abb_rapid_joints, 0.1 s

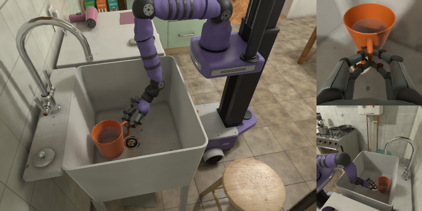R joints -10 73 16 116 -4 -58 69, 557 258 99, 68 41 -61, 53 -85 1, 0, tips 19 -4 145, 18 10 144, -18 9 147, -18 -4 145. Torso joints 500. Camera 510 944 923, -11 -69 -72, -98 18 -2
MoveAbsJ [-9.7,73.2,16.0,115.5,-4.3,-57.7,69.4], vmax, fine, tool0;
g_MoveTo 0.0;
Set_thumb [18.9,-3.6,145.4];
Set_index [18.4,9.7,144.0];
Set_middle [-18.4,8.8,147.3];
Set_ring [-18.4,-4.3,145.1];
Set_torso [500.4];

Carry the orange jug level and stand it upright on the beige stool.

MoveAbsJ [-9.3,73.8,16.1,115.5,-5.3,-59.3,69.7], vmax, fine, tool0;
Set_thumb [18.4,27.5,121.9];
Set_index [18.4,-29.3,114.6];
Set_middle [-18.4,-38.1,107.4];
Set_ring [-18.4,36.7,110.3];
